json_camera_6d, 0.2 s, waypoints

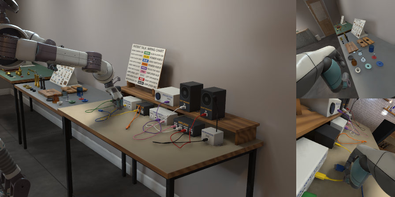R -209 79 2614, 7 94 35, 50 27 -82, 0, tips 21 47 134, 28 63 135, 9 54 88. L -729 -212 2867, 20 90 39, 59 21 -78, 11, tips 24 -36 133, 26 -80 135, 8 -54 93. Base. Camera 1571, 0 -97 -26
{"right": {"position": [-0.209, 0.079, 2.614], "rotation": [0.864, -0.227, 0.449, 0.499, 0.268, -0.824], "gripper": 0.000, "thumb": [0.021, 0.047, 0.134], "index": [0.028, 0.063, 0.135], "middle": [0.009, 0.054, 0.088]}, "left": {"position": [-0.729, -0.212, 2.867], "rotation": [0.784, -0.383, 0.488, 0.588, 0.206, -0.782], "gripper": 0.011, "thumb": [0.024, -0.036, 0.133], "index": [0.026, -0.080, 0.135], "middle": [0.008, -0.054, 0.093]}, "base": [0.000, 0.000, 0.000]}

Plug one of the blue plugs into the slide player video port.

{"right": {"position": [-0.196, 0.076, 2.622], "rotation": [0.883, -0.129, 0.450, 0.468, 0.290, -0.835], "gripper": 0.000, "thumb": [0.025, 0.052, 0.131], "index": [0.028, 0.060, 0.133], "middle": [0.009, 0.054, 0.088]}, "left": {"position": [-0.730, -0.212, 2.867], "rotation": [0.784, -0.383, 0.488, 0.588, 0.206, -0.783], "gripper": 0.011, "thumb": [0.024, -0.036, 0.133], "index": [0.025, -0.080, 0.136], "middle": [0.008, -0.054, 0.093]}, "base": [0.000, 0.000, 0.000]}
